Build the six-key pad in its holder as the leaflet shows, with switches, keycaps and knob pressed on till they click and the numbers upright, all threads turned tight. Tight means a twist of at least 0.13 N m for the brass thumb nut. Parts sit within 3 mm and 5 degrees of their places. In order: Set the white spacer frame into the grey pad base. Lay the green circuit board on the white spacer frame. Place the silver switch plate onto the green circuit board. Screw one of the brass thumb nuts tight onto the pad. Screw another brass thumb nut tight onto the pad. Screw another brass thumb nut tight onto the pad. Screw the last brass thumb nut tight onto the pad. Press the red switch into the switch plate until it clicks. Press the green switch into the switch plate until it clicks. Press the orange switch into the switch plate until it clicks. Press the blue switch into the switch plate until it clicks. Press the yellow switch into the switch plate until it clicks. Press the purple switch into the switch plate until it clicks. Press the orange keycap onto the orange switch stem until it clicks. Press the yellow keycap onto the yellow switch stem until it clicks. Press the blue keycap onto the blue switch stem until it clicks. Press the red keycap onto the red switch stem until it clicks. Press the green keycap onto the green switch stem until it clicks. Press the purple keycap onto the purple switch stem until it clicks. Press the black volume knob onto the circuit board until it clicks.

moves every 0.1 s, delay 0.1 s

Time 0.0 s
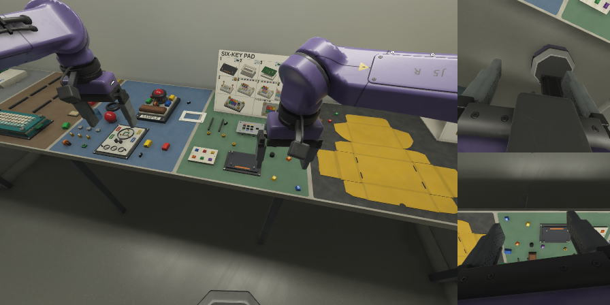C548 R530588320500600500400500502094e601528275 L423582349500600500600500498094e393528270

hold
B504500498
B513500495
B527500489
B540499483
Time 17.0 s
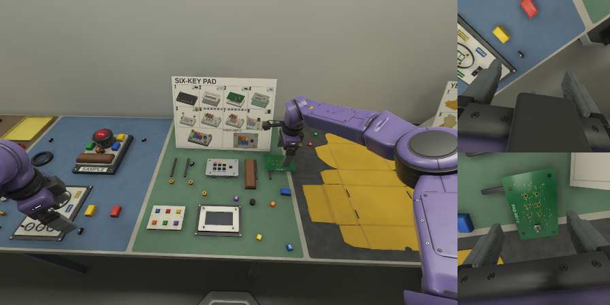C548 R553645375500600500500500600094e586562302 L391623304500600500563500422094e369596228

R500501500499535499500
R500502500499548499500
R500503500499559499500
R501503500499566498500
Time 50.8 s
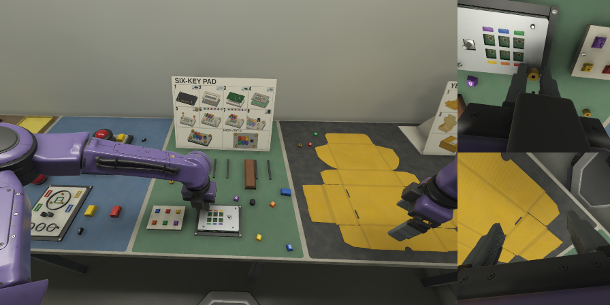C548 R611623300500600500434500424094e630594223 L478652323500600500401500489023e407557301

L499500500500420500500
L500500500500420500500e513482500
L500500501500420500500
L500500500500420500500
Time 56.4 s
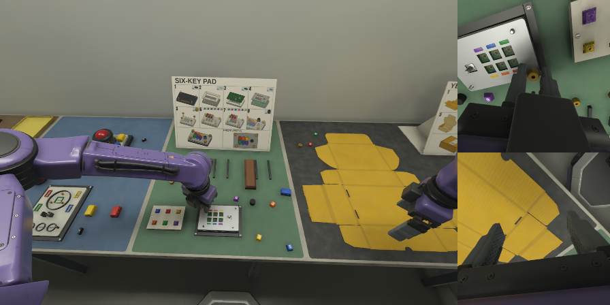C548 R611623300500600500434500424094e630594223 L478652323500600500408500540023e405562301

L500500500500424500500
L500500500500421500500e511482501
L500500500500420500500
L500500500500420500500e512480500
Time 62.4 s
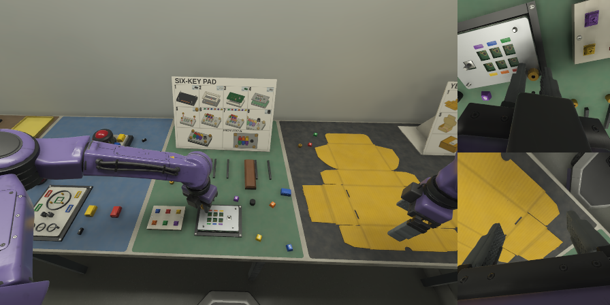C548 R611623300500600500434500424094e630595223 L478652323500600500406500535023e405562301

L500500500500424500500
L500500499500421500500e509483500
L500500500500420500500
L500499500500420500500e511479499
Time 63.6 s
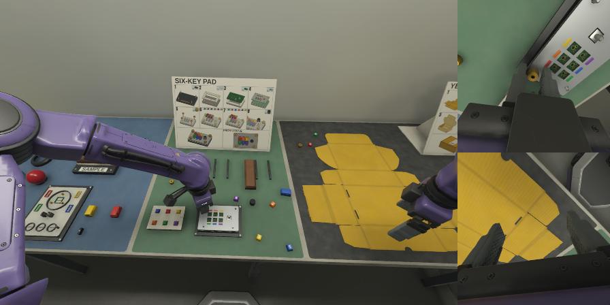C548 R611623300500600500434500424094e630595223 L478652323500600500558500419023e419542299

L500499500500420500500
L500499500500420500500e531476492
L499499500500420500500
L499500501500419500500e534479490
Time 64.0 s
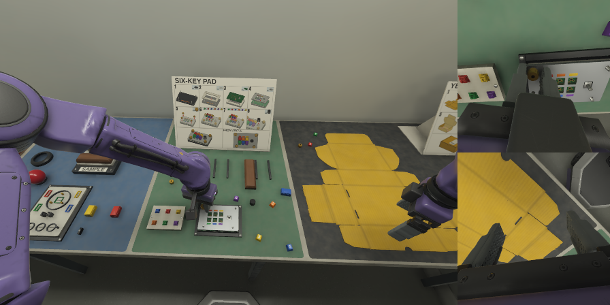C548 R611623300500600500434500424094e630594223 L478652323500600500598500482023e427535298

L499500501500420500500
L500500501500420500500
L500500500500420500500e537485486
L500500500501420500500
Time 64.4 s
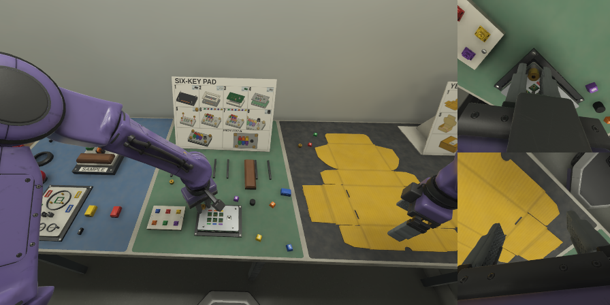C548 R611623300500600500434500424094e630595223 L478652323500600500569500572023e441528293

L500500500501420500500e533490486
L499499500500420500500
L500499501500424500500
L499500501500444500500
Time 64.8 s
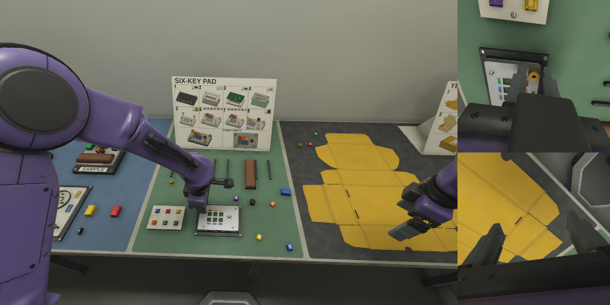C548 R611623300500600500434500424094e630594223 L478652323500600500489500599023e452525289

L500500501
L500500500
hold
hold
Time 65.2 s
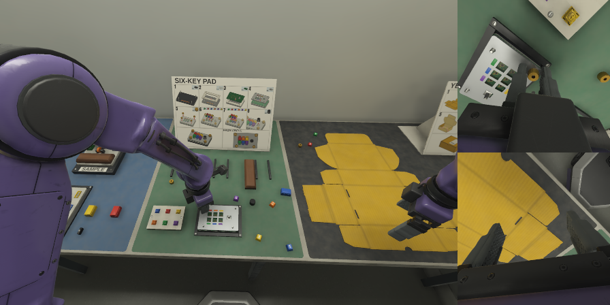C548 R611623300500600500434500424094e630594223 L478652323500600500453500588023e455524287

hold
L500500500500524500488
L500500500500549500500e479503509
L500500500500569500500
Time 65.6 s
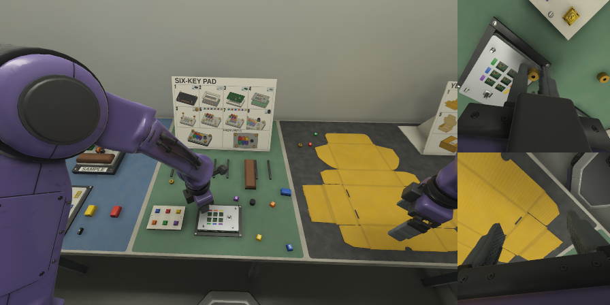C548 R611623300500600500434500424094e630594223 L478652323500600500462500593016e453525288

L500500500500576500500
L500500500500578500494e463510515
L500500500500579500500
L500500500499580500500
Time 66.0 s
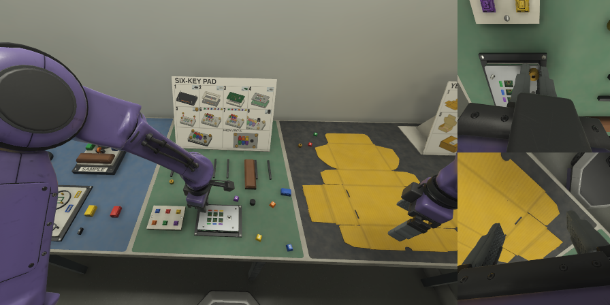C548 R611623300500600500434500424094e630594223 L478652323499600500542500591015e443527292

L500500500499580500500e459518514
L500500500499579500500
L500500500499579500500e460523512
L500500500499579500500
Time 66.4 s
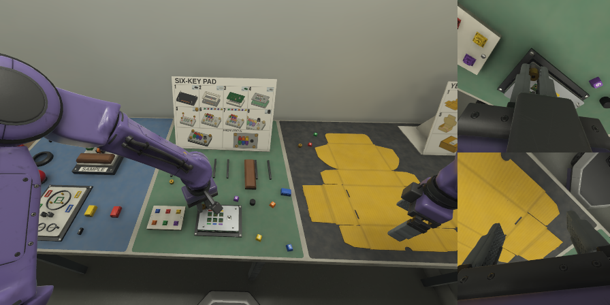C548 R611623300500600500434500424094e630595223 L478652323499600500597500526015e431533296

L500500500499580500500e464526510
L500500500500580500500
L500500500500580500500e469527507
L500500500500579500500
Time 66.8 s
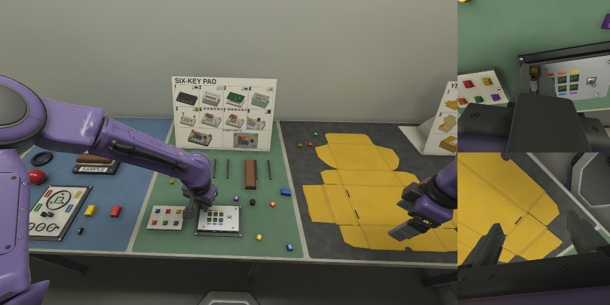C548 R611623300500600500434500424094e630595223 L478652323499600500588501452015e423539299

L500500500500579500500
L500500500499580500500e478525503
L500500500499580500500
L500500500499580500500e480526502
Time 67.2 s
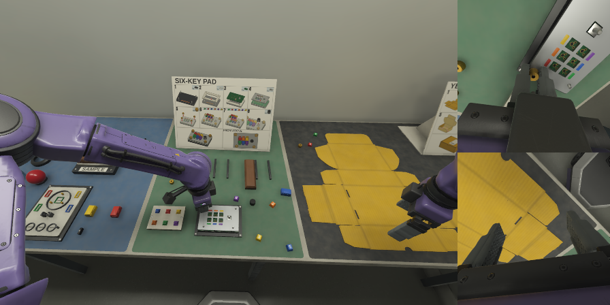C548 R611623300500600500434500424094e630595223 L478652323499600500509500400015e413548301

L500500500500580500500
L500500500500580500500e484523501
L500500500500580500500
L500500500500580500500e488521500
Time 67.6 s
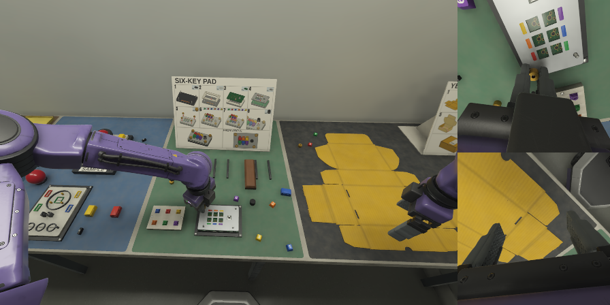C548 R611623300500600500434500424094e630594223 L478652323500600500429500429015e408556301

L500500500499580500500
L500500500499580500500e489520499
L500500500499576500500
L500500500500556500500
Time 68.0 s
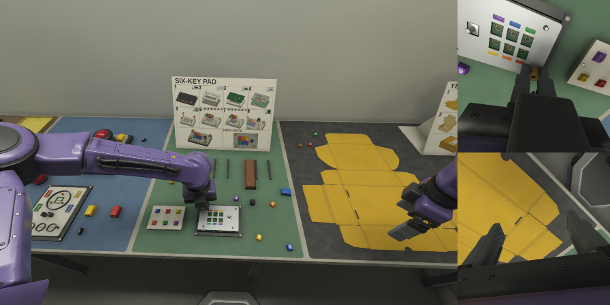C548 R611623300500600500434500424094e630595223 L478652323500600500400500508015e405561301

L500500500500528500510
L500500500500489500508e500499500
L500500499500456500500
L500500499500434500500e507487501
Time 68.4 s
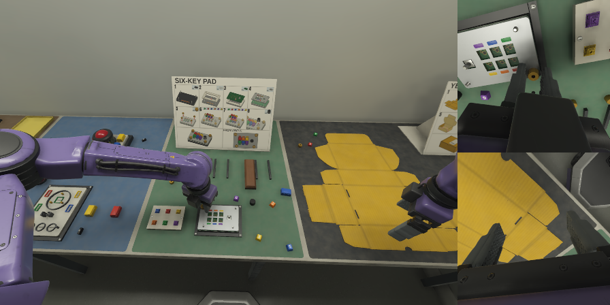C548 R611623300500600500434500424094e630594223 L478652323500600500406500534023e405562301

L500500499500424500500
L500500500500421500500e508482500
L500500500500420500500
L499500500500420500500e510480499
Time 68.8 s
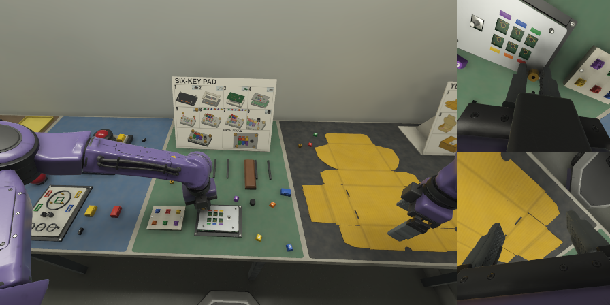C548 R611623300500600500434500424094e630595223 L478652323500600500410500456023e408557301

L500500500500420500500
L500500500500420500500e514479499
L500499500500420500500
L500499500500420500500e517478498
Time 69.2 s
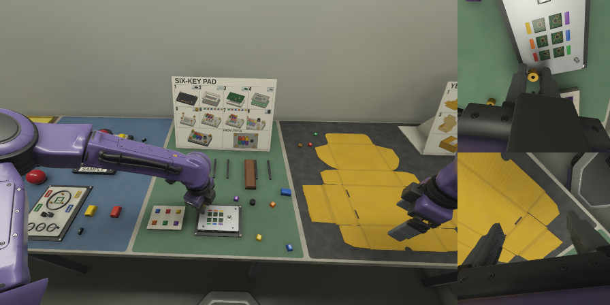C548 R611623300500600500434500424094e630595223 L478652323500600500477500403023e412550301

L499499500500420500500
L499500500500420500500e521477496
L499500500500420500500
L500500500500420500500e526477495
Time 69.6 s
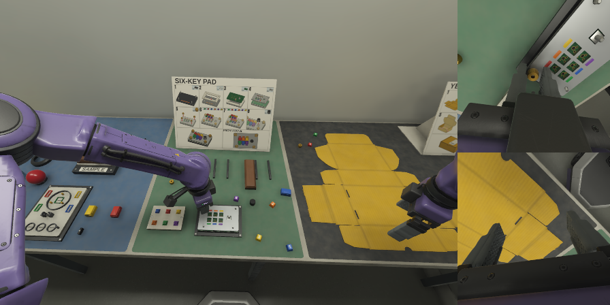C548 R611623300500600500434500424094e630595223 L478652323500600500550500414023e417544300

L500500500500420500500
L500500500500419500500e530477493
L499500500500419500500
L499500500500420500500
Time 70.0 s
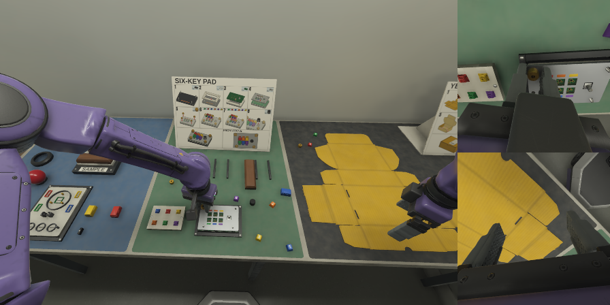C548 R611623300500600500434500424094e630595223 L478653323500600500600500494023e429534297

L500499501500420500500e536480488
L500499501500420500500
L500499501500420500500
L499500501500420500500e536487487
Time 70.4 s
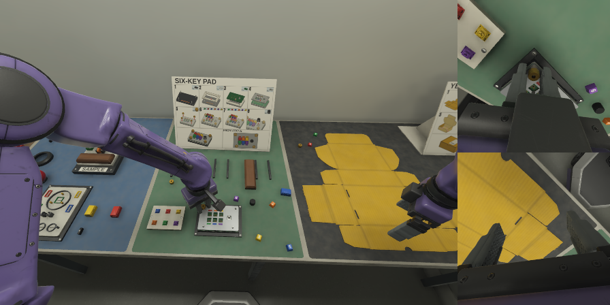C548 R611623300500600500434500424094e630594223 L478652323500600500568500573023e440528293

L500500500501420500500
L500500500501420500500e533492487
L500500500501424500500
L499500500500445500500
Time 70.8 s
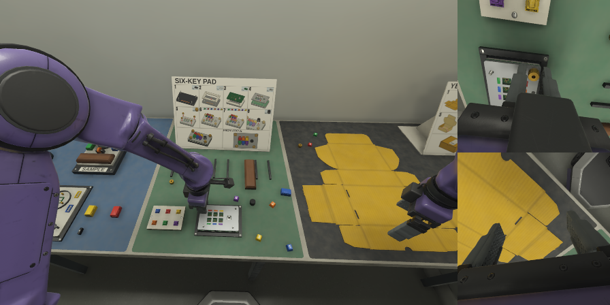C548 R611623300500600500434500424094e630594223 L478652323500600500498500600023e449525290

L500500501500468500500
hold
L500500500
hold
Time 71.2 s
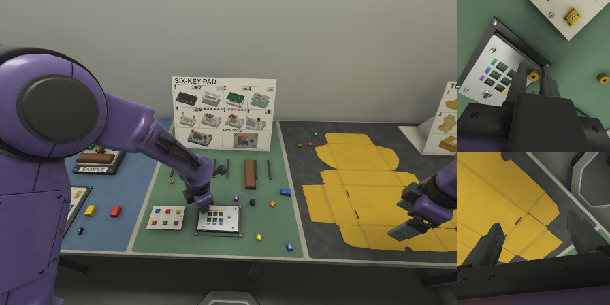C548 R611623300500600500434500424094e630595223 L478652323500600500451500587023e455525288

hold
L500500500500525500486
L500500500500550500500
L500500500500570500500
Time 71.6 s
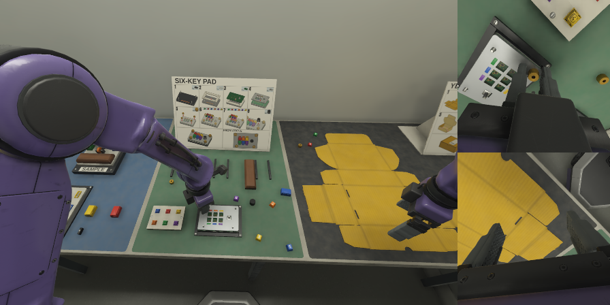C548 R611623300500600500434500424094e630595223 L478652323500600500461500592015e453525289

L500500500500577500500
L500500500500579500500e465509514
L500500500499580500500
L500500500499580500500
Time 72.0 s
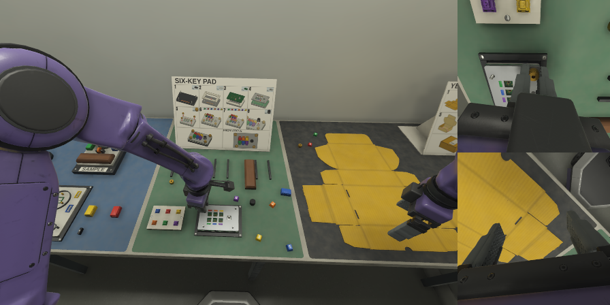C548 R611623300500600500434500424094e630595223 L478652323499600500541500591015e443527293

L500500500499580500500e459518514
L500500500499580500500
L500500500500580500500e459523512
L500500500500580500500
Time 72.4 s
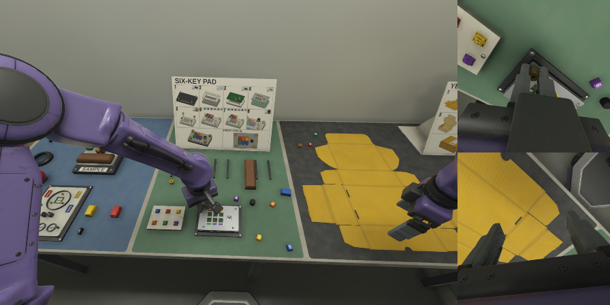C548 R611623300500600500434500424094e630595222 L478652323499600500597501526015e431533297

L500500500500580500500
L500500500499580500500e466527508
L500500500499581500500
L500500500499581500500
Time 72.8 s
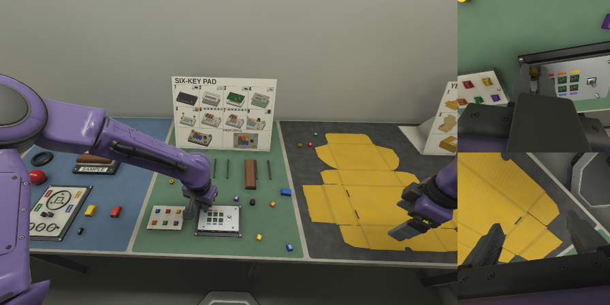C548 R611623300500600500434500424094e630595223 L478652323499600501588501452015e423538299

L500500500500581500500e474526504
L500500500500580500500
L500500500500580500500e479526503
L500500500500580500500
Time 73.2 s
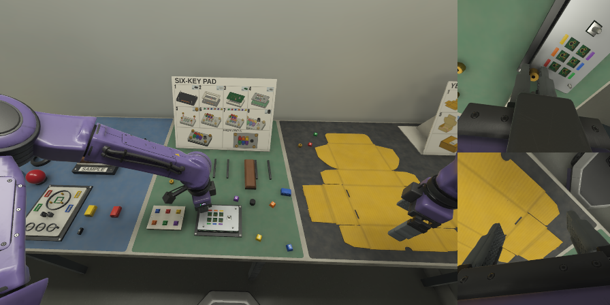C548 R611623300500600500434500424094e630594223 L478652323500600500518500402015e415547300

L500500500500581500500e482524501
L500500500500581500500
L500500500500578500500e486522500
L500500500500497500500
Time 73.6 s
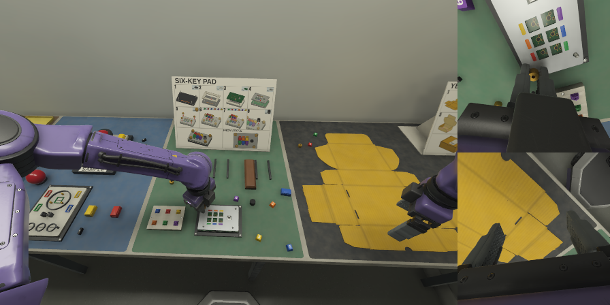C548 R611623300500600500434500424094e630595223 L478652323500600500428500430015e408556301

L500500500500473500500
hold
hold
hold
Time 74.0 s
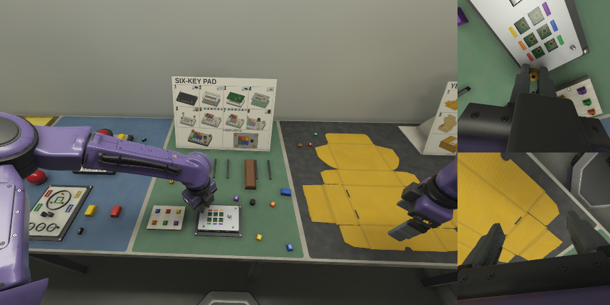C548 R611623300500600500434500424094e630594223 L478652323500600500436500423015e410554301

L500500500500498500510
L500500500500499500509
hold
hold
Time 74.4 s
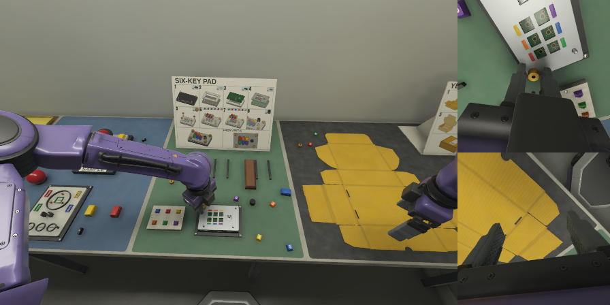C548 R611623300500600500434500424094e630594223 L478652323500600500438500422024e410553301

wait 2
L499489500
L498478502500499500500
L495470510500491500500e491486491
L491469519500480500500e492486491
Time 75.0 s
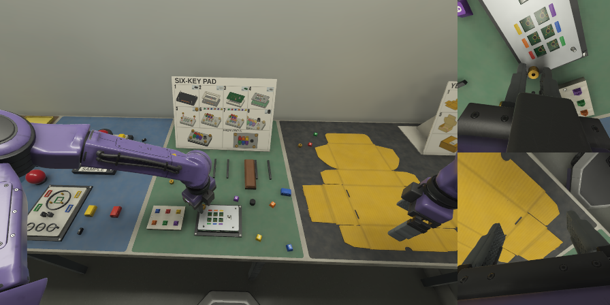C548 R611623300500600500434500424094e630594223 L477649323500600500439500421024e409551299

L488476525500463500500e496485492
L487483527500448500500e502483494
L486490529500437500500e507483496
L485494530500432500500e509484497
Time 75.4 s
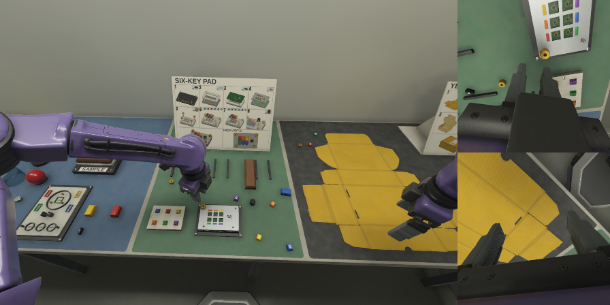C548 R611623300500600500434500424094e630594223 L474641331500600500475500403024e408546297

L484497533500430500500e512487499
L483499534500430500503e514488500
L484502533500429500500e516490501
L485503530501431500500e517491502
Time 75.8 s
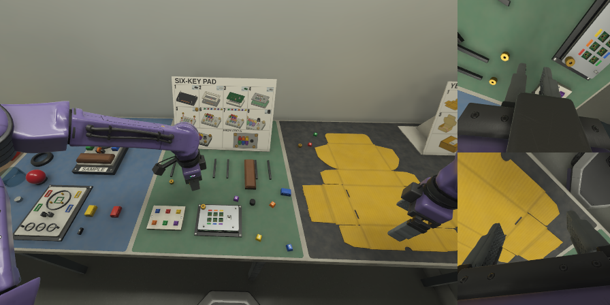C548 R611623300500600500434500424094e630595223 L469640341500600500548500413027e412542297

L487505527501438500500
L488506524501448500500
L490512521500465500500
L491516517
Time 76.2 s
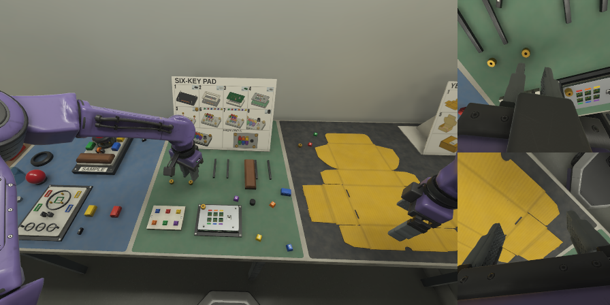C548 R611623300500600500434500424094e630594223 L465642349500600500592500461027e418541299

L494515511
L496509506
hold
L500500501501500500500
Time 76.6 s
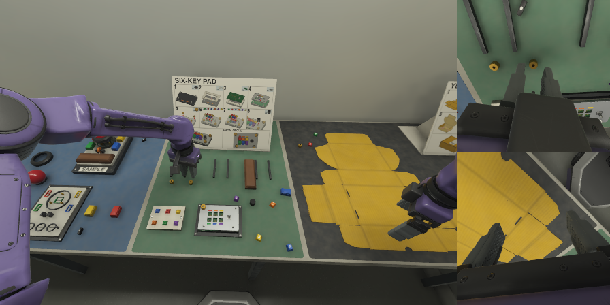C548 R611623300500600500434500424094e630594222 L463646353500600499596500471027e419543300

L500500500
hold
hold
L500509497
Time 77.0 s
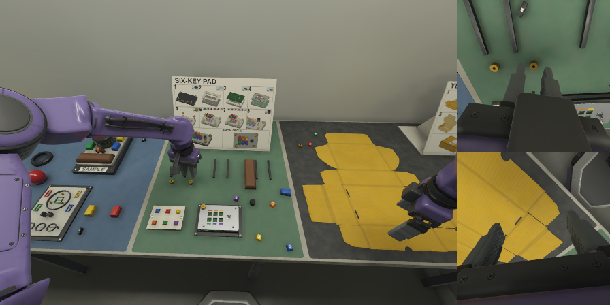C548 R611623300500600500434500424094e630594223 L463646353500600500596500471027e419543300

L499518494
L499524492
L499525493e500512506
L500523495
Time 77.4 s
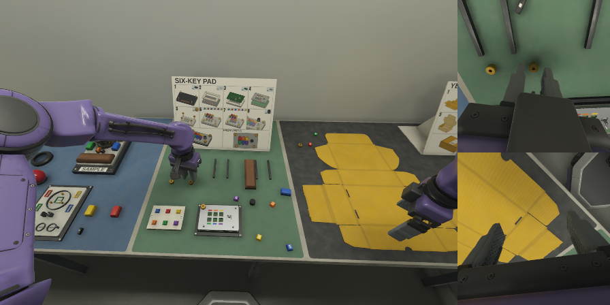C548 R611623300500600500434500424094e630594223 L463651352500600500596500471027e419544301

L500521497
L500514499
hold
hold
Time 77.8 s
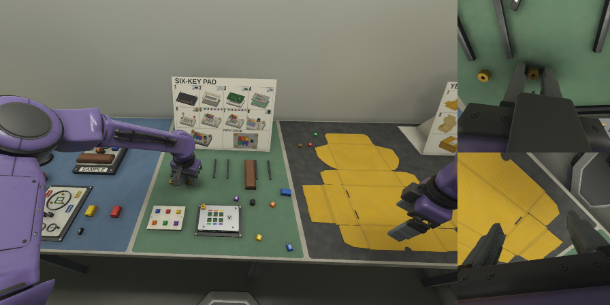C548 R611623300500600500434500424094e630595222 L463658351500600500596500471027e420549303

L500500500500500500493
hold
L500500500
hold
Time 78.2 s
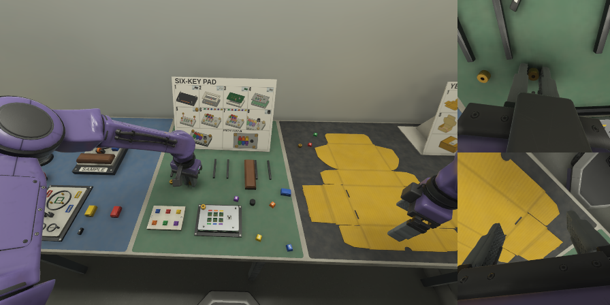C548 R611623300500600500434500424094e630595223 L463658351500600500596500471020e420549303

L500500500500500500491
hold
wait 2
L500489499500500500493
L502478498
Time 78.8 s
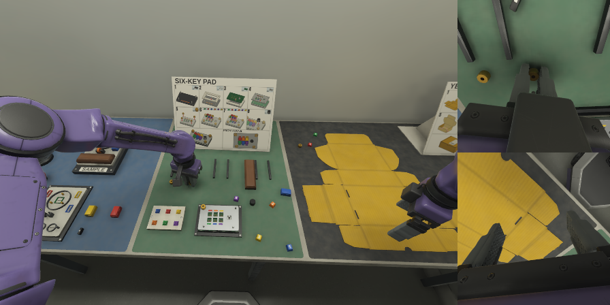C548 R611623300500600500434500424094e630595223 L463658351500600500596500471016e420549303

L509464490500500500504
L519457479500497500500
L533459464500483500500e514461482
L544468450499468500500
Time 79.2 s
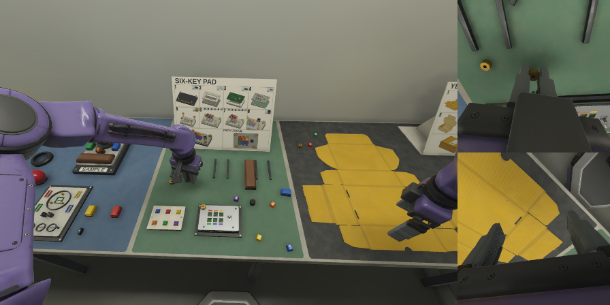C548 R611623300500600500434500424094e630595222 L465649348500600501596500472016e420542300

L552480440499459500500
L555490436499456500500
L556497435499456500500
L555502436499456500500e564474475
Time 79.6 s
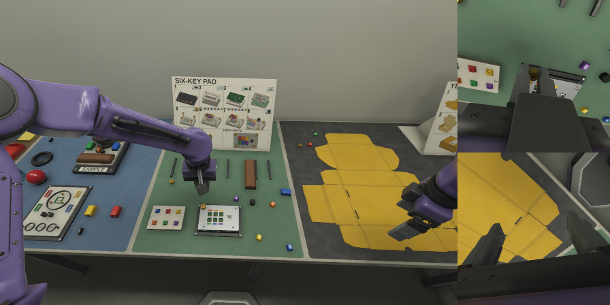C548 R611623300500600500434500424094e630594223 L482640329500600501599500514016e437526292

L550506442499460499500e560483476
L543510450500467499500e553490478
L533514462500478499500
L523517473
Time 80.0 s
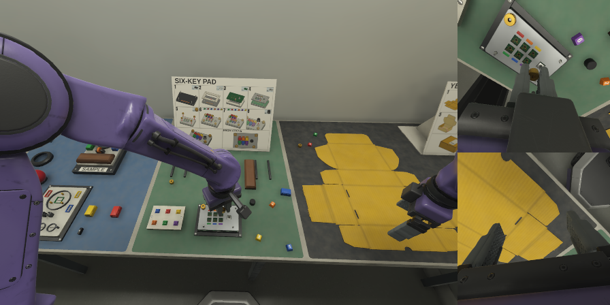C548 R611623300500600500434500424094e630594223 L498642312500600500585500553016e454521284

L513514484
hold
hold
hold
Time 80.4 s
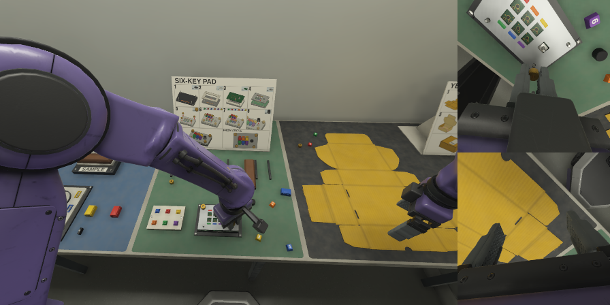C548 R611623300500600500434500424094e630594223 L502646306500600500581500559016e459522284

hold
hold
L501506500
L501513500
L501516500
